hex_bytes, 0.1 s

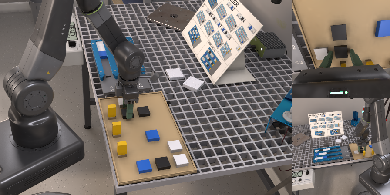R -11 876 995, 0 100 0, 25 0 -97, 52. Camera 1771, 4 63 77, 100 -6 0

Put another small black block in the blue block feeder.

7FF7FA81E800800800879
